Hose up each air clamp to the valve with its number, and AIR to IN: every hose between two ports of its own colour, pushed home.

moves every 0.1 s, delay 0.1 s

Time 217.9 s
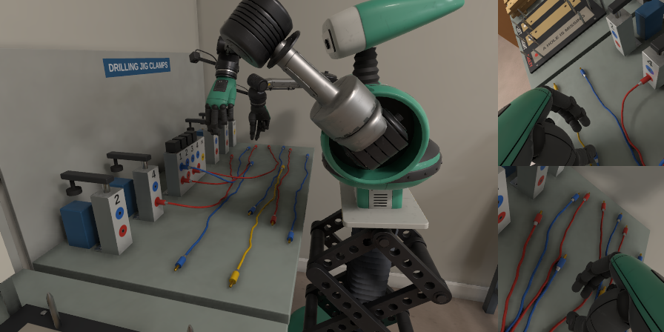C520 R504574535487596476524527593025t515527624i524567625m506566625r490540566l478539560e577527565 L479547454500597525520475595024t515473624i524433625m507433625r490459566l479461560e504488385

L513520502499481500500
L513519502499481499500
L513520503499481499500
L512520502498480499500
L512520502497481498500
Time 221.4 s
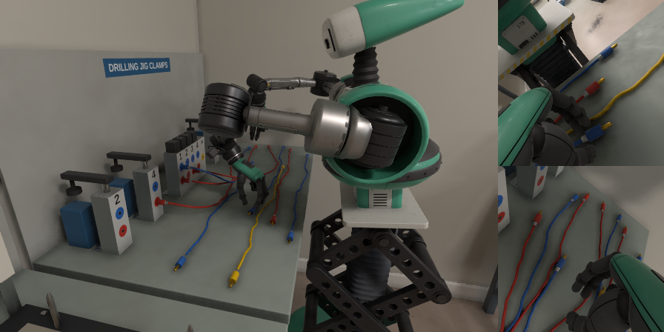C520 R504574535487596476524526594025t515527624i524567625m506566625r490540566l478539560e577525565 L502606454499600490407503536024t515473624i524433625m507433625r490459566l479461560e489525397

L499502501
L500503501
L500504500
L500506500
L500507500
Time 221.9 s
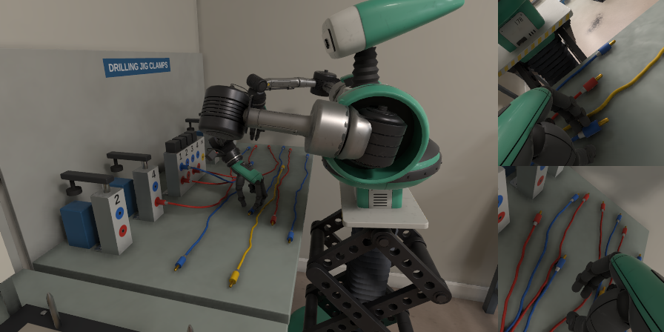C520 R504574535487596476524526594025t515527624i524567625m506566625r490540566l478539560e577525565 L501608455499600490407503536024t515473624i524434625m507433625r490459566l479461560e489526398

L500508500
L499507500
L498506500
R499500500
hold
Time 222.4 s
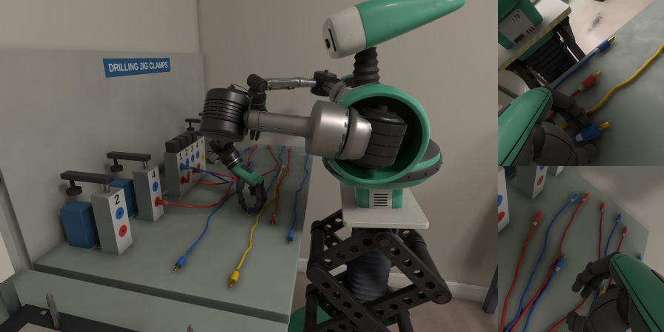C520 R504574535487596476524526594025t515527624i524567625m506566625r490540566l478539560e577525565 L501610455499600490407503536024t515472624i524433625m507433625r490459566l479461560e488527398

Lt500499500i500503500m500503500
L500502500t500496500i500505500m500505500
L500503501i500505500
Li500506500m500505500
L501503500t499496500i500506500m500505500
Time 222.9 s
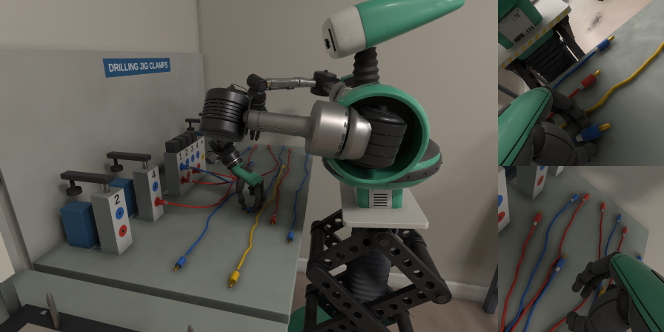C520 R504574535487596476524526594025t515527624i524567625m506566625r490540566l478539560e577525565 L501610455499600491407502536018t516470624i524438626m507437625r490459566l479461560e488527399

L501503500t499496500i500506500
Lt499498500i500501499m500505500
Lt499500500i500500499m500505500
Lt499494498i499505498m499502499r500500499
L500499500t500482494i498511497m499505497r500500497l500500498
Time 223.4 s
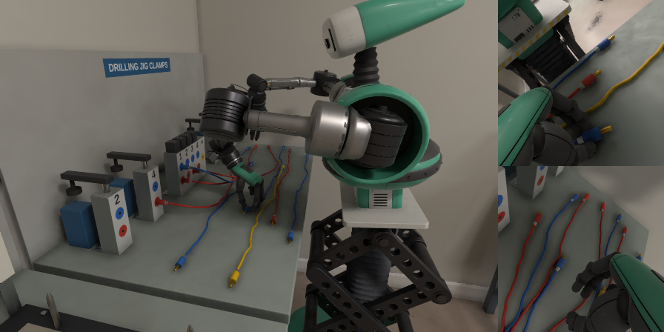C520 R504574535487596476524526594025t515527624i524567625m506566625r490540566l478539560e577525565 L501610455499600491407502536012t516469625i524441625m507443625r490459566l479461560e489527399

L500495500t501472489i497515495m499509495l500500497
L500486500t503471488i497516494m499511494r500500497
L501480499r500500497l501500497
L501485500
L500494500m500512494r500500497l501499498
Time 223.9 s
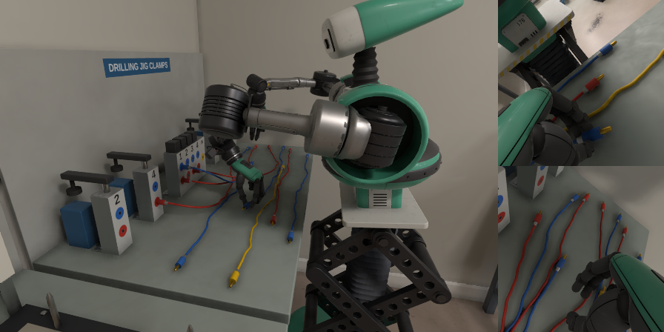C520 R504574535487596476524526594025t515527624i524567625m506566625r490540566l478539560e577525565 L501605455499600490407503536009t515467624i525443626m505443625r490460562l479461556e489525398

Lt503472489r500500497l500500498
hold
Li496516494r499499497l500500498
L501498500496500502500
L501497501489500505500
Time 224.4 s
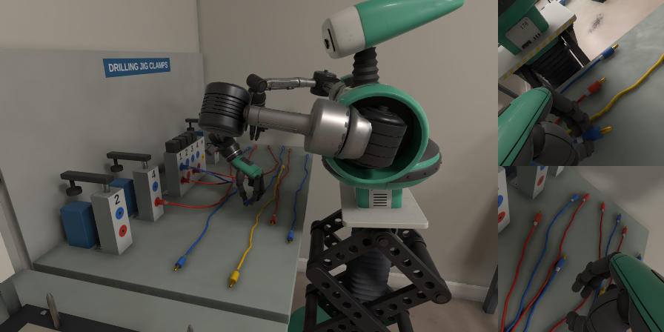C520 R504574535487596476524526594025t515527624i524567625m506566625r490540566l478539560e577525565 L501604455499600490407503536009t515466624i525443626m507443625r490460559l479461553e489524397

L500497502485500506500t503471488i496517493m499513494r500499499l500499499
L500497503485500506500
L500496502485500507500
L500496501485501507500r500499499l500499499e507508523
L498493500488504506500e504511514
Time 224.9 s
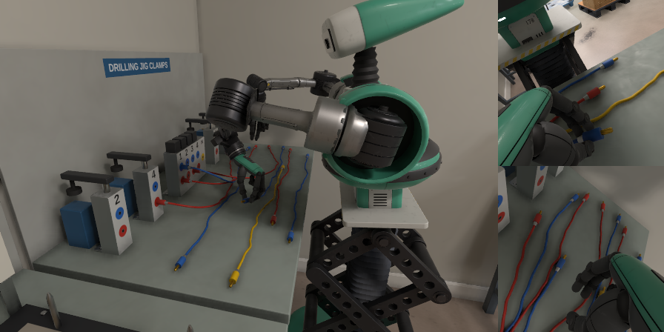C520 R504575535487596476524526594025t515527624i524567625m506566625r490540566l478539560e577525565 L500602455490594467406502535008t515467624i526444626m508443625r490458557l478459552e492524409

L494490497493508504500e501508505
L490487494499512503500e498501496
L488488492503516502500e496497489
L487489491506518501500e496490486
L486490491507519500500
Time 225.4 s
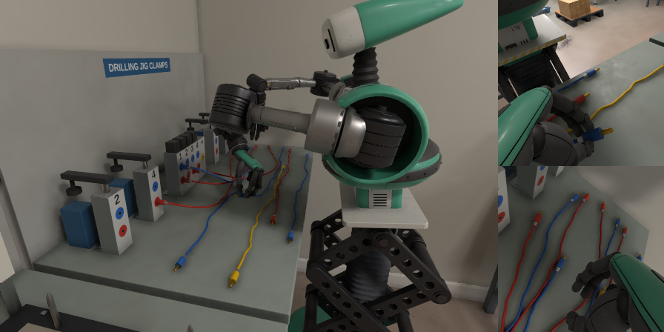C520 R504574535487596476524526594025t515527624i524567625m506566625r490540566l478539560e577526565 L496597453477589461413499550008t515467624i526444626m508443625r490458556l478459551e492526411

L485491490506519500500
L485493490506518500500
L484493490506518501500
L484493490506518501500
L484493490506519500500
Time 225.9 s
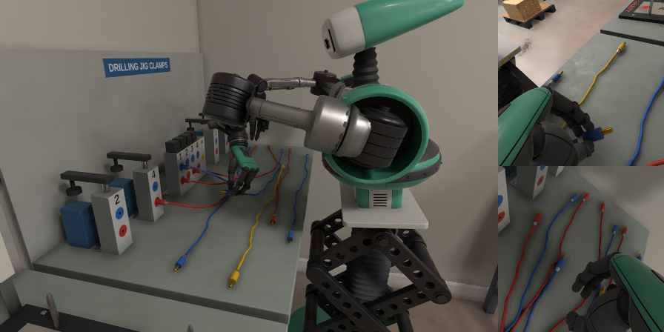C520 R504574535487596476524526594025t515527624i524567625m506566625r490540566l478539560e577526565 L488593449466592482435491575008t515467624i526444626m508443625r490458556l478459551e490519402

L484493490506519500500e499487478
L484493490506518500500e503479478
L483493490506518501500e504479477
L483494489506518501500
L483494489506518500500
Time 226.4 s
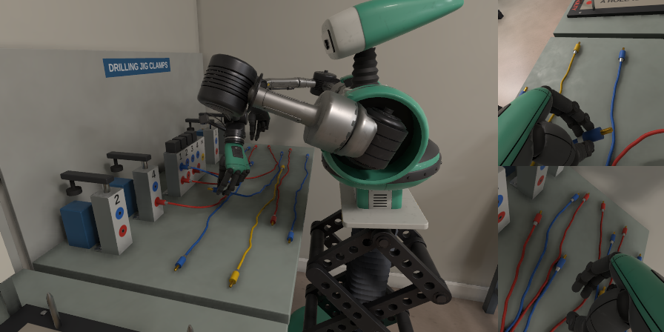C520 R504575535487596476524526594025t515527624i524567625m506566625r490540566l478539560e577526565 L479589444463593505464481591008t515467624i526444626m508443625r490458556l478459551e491511390

L483495489506518500500
L483494490506519500500
L483494490506519501500
L482495490507518501500e504504465
L481496491507518500500e505506466
